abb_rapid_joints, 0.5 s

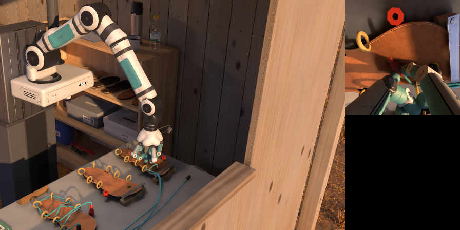R joints -3 47 97 -1 37 80, 613 26 52, -1 -1 -100, 24 -97 0, 37, tips 0 25 106, 10 -3 148, 16 22 108, -16 22 108, -11 -3 149. Torso joints 766. Base. Camera 1417 -1241 975, -44 79 -43, 86 51 7
MoveAbsJ [-2.8,46.7,96.9,-0.5,36.9,79.6], vmax, fine, tool0;
g_MoveTo 37.0;
Set_thumb [0.0,25.3,106.3];
Set_index [10.0,-2.9,148.3];
Set_middle [15.8,22.2,108.3];
Set_ring [-16.1,21.5,108.0];
Set_little [-11.4,-3.0,148.6];
Set_torso [765.7];
Set_base [0.0,0.0,0.0];

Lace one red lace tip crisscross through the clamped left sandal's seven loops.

MoveAbsJ [-7.8,47.5,95.3,-8.7,38.2,62.5], vmax, fine, tool0;
g_MoveTo 36.4;
Set_thumb [0.0,25.1,106.9];
Set_index [2.4,-2.1,144.5];
Set_middle [16.2,21.4,108.3];
Set_ring [-16.0,21.5,107.8];
Set_little [-3.7,-2.2,144.7];
Set_base [0.0,0.1,0.0];
